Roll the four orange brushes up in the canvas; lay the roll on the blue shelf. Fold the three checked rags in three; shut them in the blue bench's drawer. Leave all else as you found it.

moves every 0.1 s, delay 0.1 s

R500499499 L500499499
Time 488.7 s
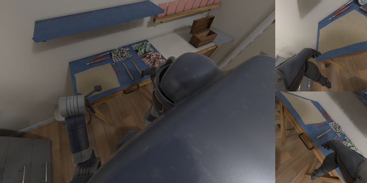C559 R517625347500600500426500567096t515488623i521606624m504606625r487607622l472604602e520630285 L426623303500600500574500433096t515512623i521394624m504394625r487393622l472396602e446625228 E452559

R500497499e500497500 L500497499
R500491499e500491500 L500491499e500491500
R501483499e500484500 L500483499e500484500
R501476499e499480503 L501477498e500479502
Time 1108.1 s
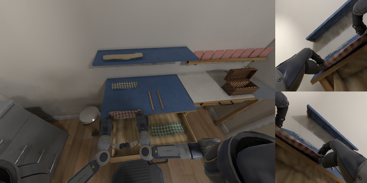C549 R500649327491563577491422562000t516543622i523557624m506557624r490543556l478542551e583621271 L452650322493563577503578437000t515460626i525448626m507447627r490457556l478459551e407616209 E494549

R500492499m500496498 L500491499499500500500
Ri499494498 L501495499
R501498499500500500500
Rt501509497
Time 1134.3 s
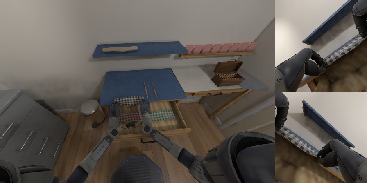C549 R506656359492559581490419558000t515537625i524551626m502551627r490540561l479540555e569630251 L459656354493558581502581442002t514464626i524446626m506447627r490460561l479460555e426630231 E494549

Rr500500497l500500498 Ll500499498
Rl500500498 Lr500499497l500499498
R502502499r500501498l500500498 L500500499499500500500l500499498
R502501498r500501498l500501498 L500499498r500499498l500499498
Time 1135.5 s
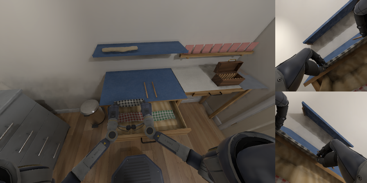C549 R508650351491563577490423563000t516538625i524551626m503547626r490543556l478542551e580626252 L460650346493564577502577436001t515464626i525448626m506447627r490457556l478458551e419627226 E494549

R502493484493500499500e514493505 L502493484494499499500
R502496483493500499500e514492508 L501496484493499500500
R501497483493500499500e512493507 L501497484492500500500
R501498483492500499500 L502497483492500499500
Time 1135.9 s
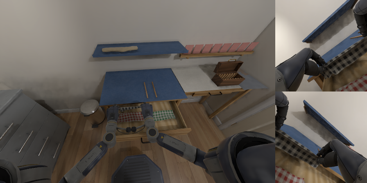C549 R508648343492572569489430571000t516538625i524551626m503547626r490543556l478542551e586623254 L461648339494572570504570429001t515464626i525448626m506447627r490457556l478458551e415625223 E494549

R502498483491500499500 L502498483492500499500
R502498484491500499500e510493508 L501498484491500499500
R502498484491500499500e509493510 L501498484490500499500
R501499484490500499500 L502499484490500499500
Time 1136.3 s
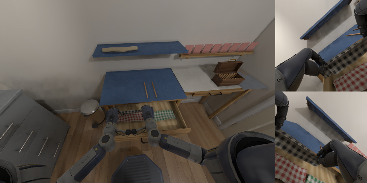C549 R509648336493581559488441580000t516538625i524551626m503547626r490543556l478542551e590620257 L461648331495581559505559420001t515464626i525448626m506447627r490457556l478458551e412623221 E494549

R501500485490500499500 L502500485490500499500
R501501485490500499500 L501501485490500499500
R502502485489500499500 L501502485490500499500
R502502485489500499500 L502503485489500499500
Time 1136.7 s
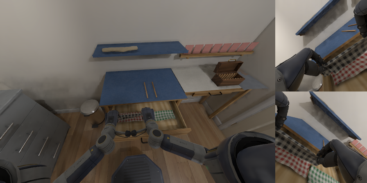C549 R510649329494589545488455588000t516538625i524551626m503547626r490543556l478542551e591620257 L462649324496589546506546411001t515464626i524448626m506447627r490457556l478458551e410622221 E494549

R502502486489500498500 L502503486489500499500
R502503486489500498500 L501502486489500499500
R501504486489500499500 L501503486489500499500
R501504486489500499500 L502504486489500499500e500501504
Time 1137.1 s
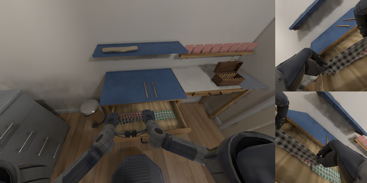C549 R510651322496596529487471595000t516538625i524551626m503547626r490543556l478542551e590620257 L463651318498595530506530405001t515464626i524449626m506447626r490457556l478458551e410622221 E494549

R501504486489500499500 L502505486489500499500e501502504
R501505487489500499500 L501505487489500499500
R502507488489500499500 L501506487488500499500i497508497
R502507488489500499500 L501507488488500499500
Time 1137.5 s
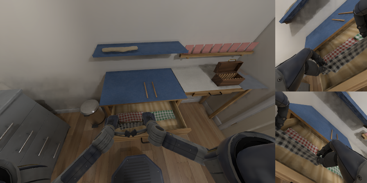C549 R511653317497599514487485598000t516538625i524551626m503547626r490543556l478542551e589621256 L463653312499599515506515401001t514464626i524449626m506447626r490457556l478458551e411623222 E494549

R501508488489500499500 L501508489489500499500
R501509489490500499500 L501510489490500499500m499511495
R501509491491500499500e493505496 L500510491492500499500
R501509494493500499500e493505496 L500509494493500499500
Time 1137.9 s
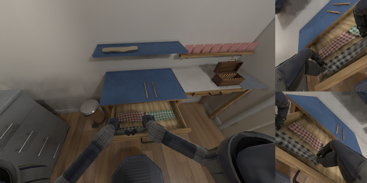C549 R511657311499600498487501599000t516538625i524551626m503547626r490543556l478542551e587622256 L464657307501600499506499400001t514464626i523449626m506447627r490457556l478458551e414625223 E494549

R500508497495500499500e495503498 L500508497494500500500
R500507498496500499500 L500507498496500500500
R501505499497500500500 L500505498498500500500
R501503499 L500503499499500500500
